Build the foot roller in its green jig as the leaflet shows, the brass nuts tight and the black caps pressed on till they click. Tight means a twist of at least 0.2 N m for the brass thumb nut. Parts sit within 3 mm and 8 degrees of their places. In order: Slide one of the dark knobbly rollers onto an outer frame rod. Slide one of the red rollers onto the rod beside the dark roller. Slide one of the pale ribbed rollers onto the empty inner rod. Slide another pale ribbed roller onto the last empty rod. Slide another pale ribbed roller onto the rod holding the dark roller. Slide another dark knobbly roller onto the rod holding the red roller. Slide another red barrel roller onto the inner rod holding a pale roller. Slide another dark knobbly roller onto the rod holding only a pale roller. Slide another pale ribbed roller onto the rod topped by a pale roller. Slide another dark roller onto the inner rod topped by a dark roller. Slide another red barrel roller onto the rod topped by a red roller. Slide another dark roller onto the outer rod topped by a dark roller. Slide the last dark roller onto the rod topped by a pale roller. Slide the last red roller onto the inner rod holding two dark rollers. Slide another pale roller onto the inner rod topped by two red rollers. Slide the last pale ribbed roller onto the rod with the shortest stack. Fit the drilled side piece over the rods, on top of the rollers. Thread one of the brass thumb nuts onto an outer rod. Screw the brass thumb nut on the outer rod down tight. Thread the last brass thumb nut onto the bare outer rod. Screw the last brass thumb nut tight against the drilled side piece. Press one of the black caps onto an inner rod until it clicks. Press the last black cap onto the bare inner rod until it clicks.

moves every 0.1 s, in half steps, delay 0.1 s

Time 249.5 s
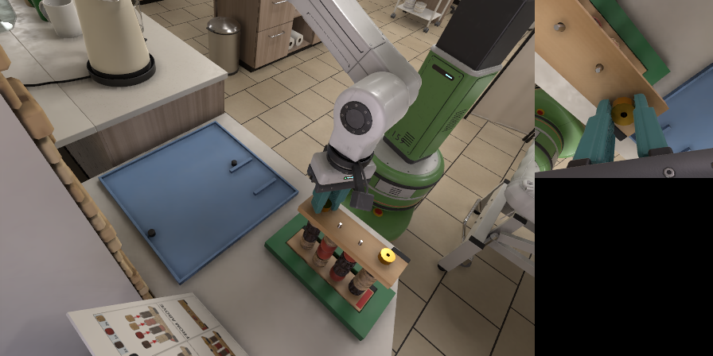C551 R541616329500600500403500477024e507524400

R500500500500590500500
R500500500498610499500e496508505
R500500500500612500500
R500500500500612500500e500500500
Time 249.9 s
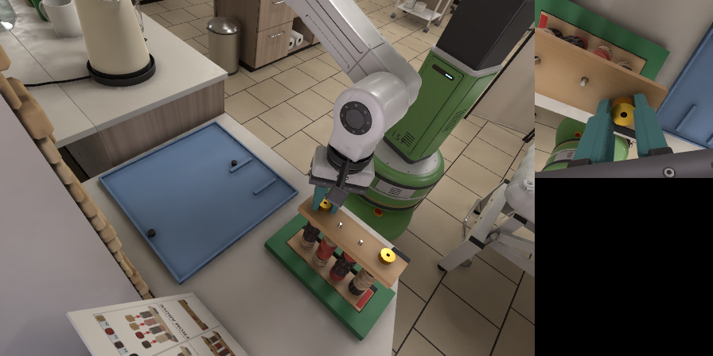C551 R541616329500600500404500528024e506525401

R500500500500610500500
R500500500500610500500
R500500500500612500500e496510505
R500500500500612500500e500500500
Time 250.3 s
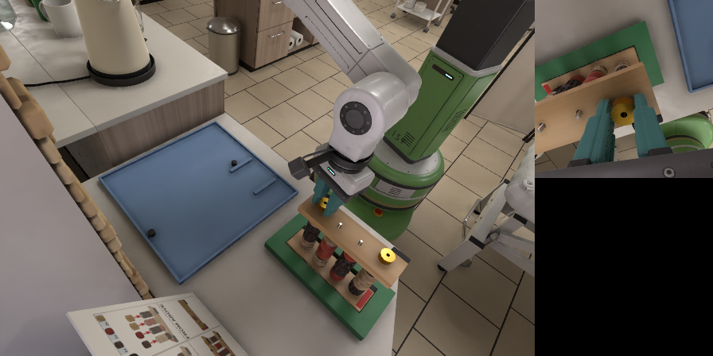C551 R541616329500600500454500589024e506527401

R500500500500612500500
R500500500500612500500
R500500500500612500500e496510505
R500500500500610500500
